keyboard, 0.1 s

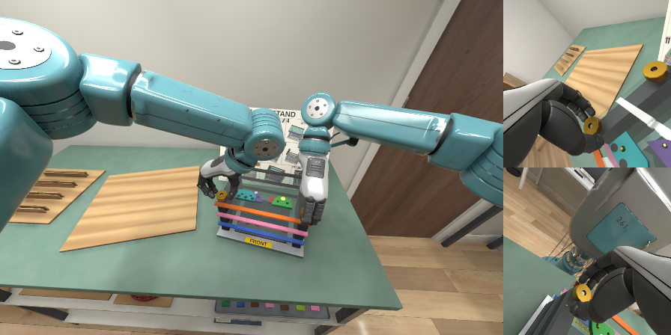R 132 339 251, 0 100 -1, -26 -1 -97, 31, tips 15 24 124, 24 70 126, 6 70 125. L -78 339 306, 0 100 0, 97 0 -26, 31, tips 15 -24 124, 24 -70 126, 7 -70 126. Base. Head 4 39. Camera 508, 0 63 77, 100 0 0

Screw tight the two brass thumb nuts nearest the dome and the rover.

R> x7 thumb 0 5 0 index 0 -6 0 middle 0 -5 0 L> x7 thumb 0 -5 0 index 0 6 0 middle 0 5 0
